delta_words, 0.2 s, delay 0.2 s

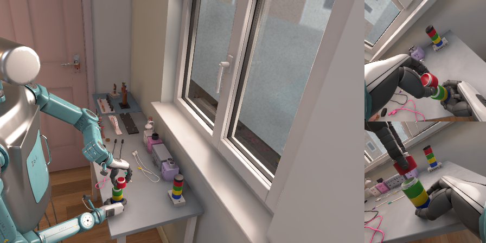R -199 967 944, -5 37 93, 100 0 5, 24, tips 15 20 124, 14 73 125, 6 45 63. L -182 854 943, 1 100 0, -78 1 -63, 37, tips 16 -20 124, 24 -72 126, 6 -73 126. Base. Camera 980, 5 49 87, 99 -11 0

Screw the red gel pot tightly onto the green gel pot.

R down 1 tipaway 0 close 15t500527492i504474492m500500500 L left 18 down 9 away 3 ccw 3 tipleft 1 close 15t502476494i498512498m500513496 B500500500
